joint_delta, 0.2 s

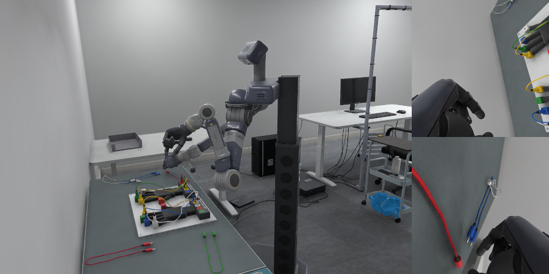R joints 17 50 -96 70 -16 -57 26, 618 -54 802, 62 -55 -56, 66 75 0, 12, tips 15 28 124, 15 66 125, 7 44 74, -10 40 66, -21 39 59. L joints 84 39 -27 136 45 -111 -47, 321 448 1075, 20 61 -76, -95 31 0, 11, tips 15 -28 125, 15 -65 125, 6 -44 74, -10 -41 66, -21 -39 60. Torso joints 579. Base. Camera -264 1507 1451, 36 -90 -25, -93 -36 -4

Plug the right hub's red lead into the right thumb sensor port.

R523491483482467556521492t501504499i501496499m500500500r500500500l501500499 L500500500500500500500501t500501500i500500500m500500500r500500500l500500500 B500500500
